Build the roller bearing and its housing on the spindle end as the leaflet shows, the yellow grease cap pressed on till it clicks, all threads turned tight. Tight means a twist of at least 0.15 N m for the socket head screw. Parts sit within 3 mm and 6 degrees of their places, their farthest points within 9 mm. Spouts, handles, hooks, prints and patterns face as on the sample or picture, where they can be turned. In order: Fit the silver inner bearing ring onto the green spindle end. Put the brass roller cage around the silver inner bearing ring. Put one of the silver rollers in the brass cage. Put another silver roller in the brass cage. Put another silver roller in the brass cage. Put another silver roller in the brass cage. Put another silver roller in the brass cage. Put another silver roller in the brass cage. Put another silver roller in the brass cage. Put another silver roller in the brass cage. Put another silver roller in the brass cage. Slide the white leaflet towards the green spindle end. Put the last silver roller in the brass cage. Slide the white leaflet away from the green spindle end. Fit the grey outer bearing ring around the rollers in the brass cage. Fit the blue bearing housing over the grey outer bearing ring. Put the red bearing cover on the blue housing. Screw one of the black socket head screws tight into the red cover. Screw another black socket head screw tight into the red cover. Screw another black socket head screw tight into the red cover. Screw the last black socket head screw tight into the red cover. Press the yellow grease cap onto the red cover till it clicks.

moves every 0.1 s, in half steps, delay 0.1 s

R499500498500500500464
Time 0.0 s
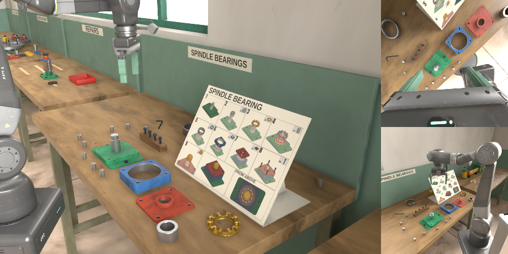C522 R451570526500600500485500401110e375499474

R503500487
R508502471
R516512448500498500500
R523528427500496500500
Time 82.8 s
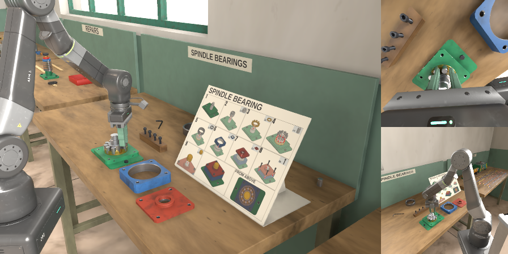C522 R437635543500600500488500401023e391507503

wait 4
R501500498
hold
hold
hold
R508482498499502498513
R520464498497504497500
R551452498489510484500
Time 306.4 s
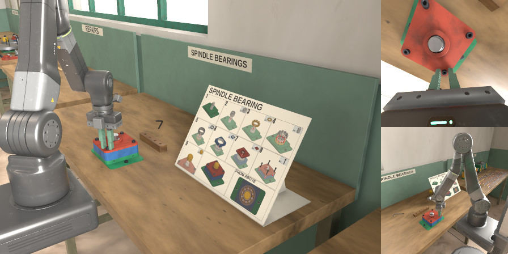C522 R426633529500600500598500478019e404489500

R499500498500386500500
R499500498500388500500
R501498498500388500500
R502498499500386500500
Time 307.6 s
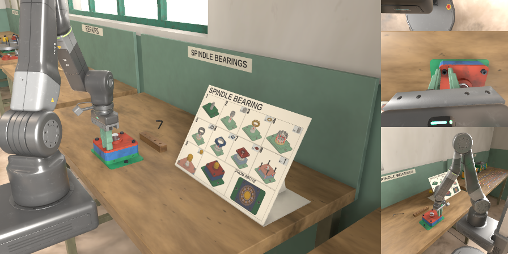C522 R426633529500600499428500570019e404489500

hold
hold
hold
hold
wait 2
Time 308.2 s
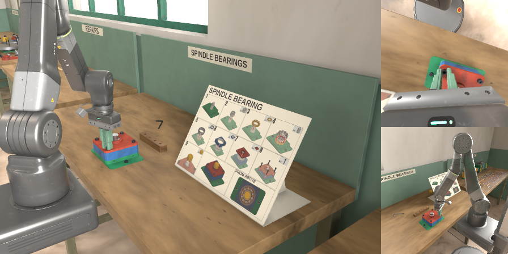C522 R426633529500600499416500555011e404489500

R501500498500548500500
R501500498502596499500
R499500498502612499500
R499498498500614500500
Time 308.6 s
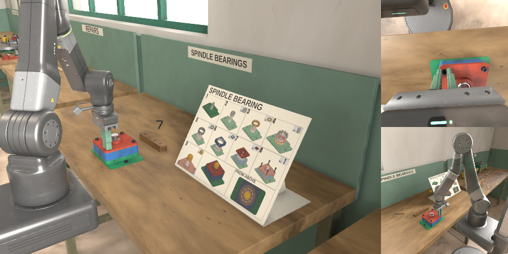C522 R426633529500600500450500587011e404489500

R500498500500614500500
R500498500500614500500
R500498500500614500500
R500498500500614500500
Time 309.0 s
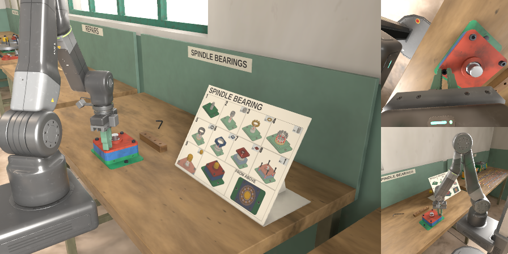C522 R426633529500600500534500594011e404489500

R500498500500614500500
R500498500500614500500
R500498500500614500500
R502498499500614500500
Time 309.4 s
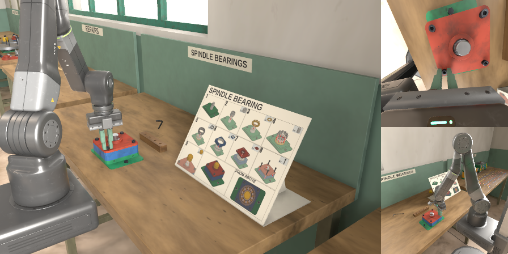C522 R426633529500600500594500534011e404489500

R502498499500614500500
R502498499502614499500
R502498499502614499500
R502498499500614500500
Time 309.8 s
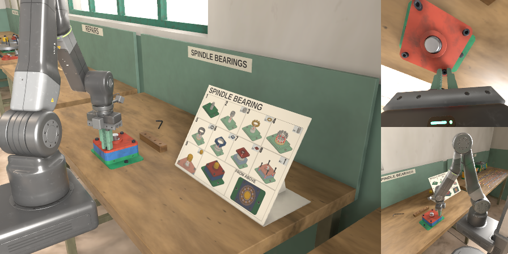C522 R426633529500600500586500449011e404489500

R502498499500614500500
R502498499500612500500
R502498499500612500500
R502498499499614498500
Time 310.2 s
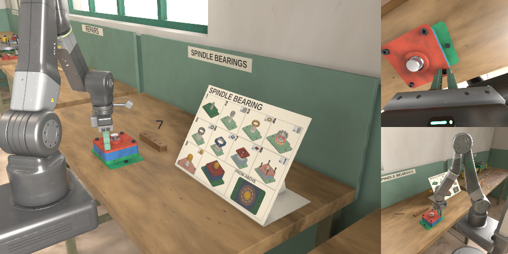C522 R426633529500600500517500402011e404489500

R502498499499614498500
R502498499500614500500
R502498499500614500500
R502498499500614500500
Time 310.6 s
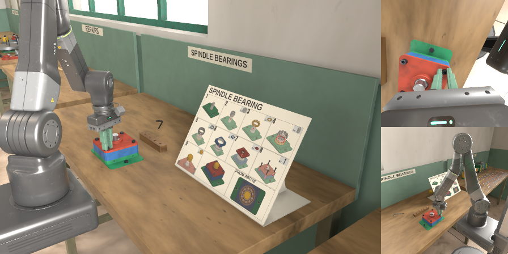C522 R426633529500600500436499423011e404489500

R500498500502616499500
R502498499501608498514
R502498499499568498500
R502498499500524500500
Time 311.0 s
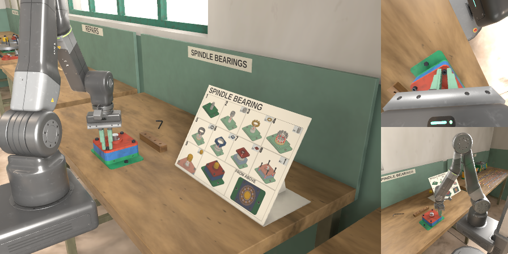C522 R426633529500600500401500486012e404489500

hold
hold
hold
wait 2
R499498498500458500500
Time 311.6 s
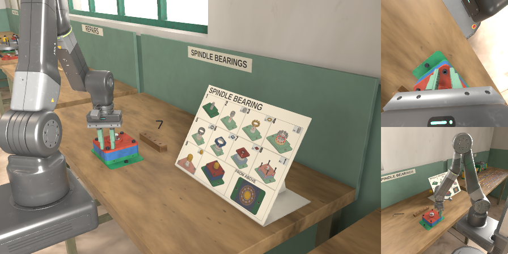C522 R426633529500600500400500497026e404489500

R499498498500418500500
R499500498500404500500
R499500498500404500500
R499500498501404502500
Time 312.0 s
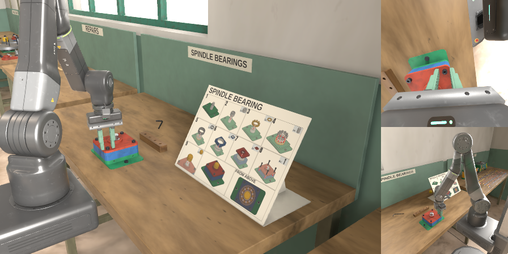C522 R426632529500600500409500458026e404489500

R500500500501402502500
R500500500500402500500
R499498498500404500500
R499498498500404500500
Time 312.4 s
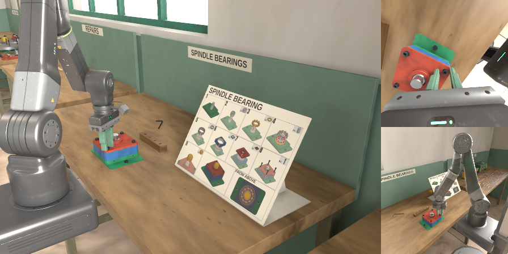C522 R426633529500600500462500408026e404489500

R501500498500410500474
R501500498500444500500
R499500498501480502500
hold
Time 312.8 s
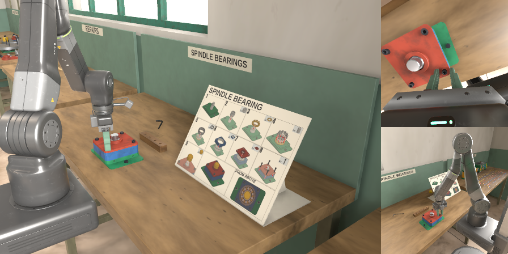C522 R426633529500600500528500404026e404489500

hold
R502498499
hold
hold
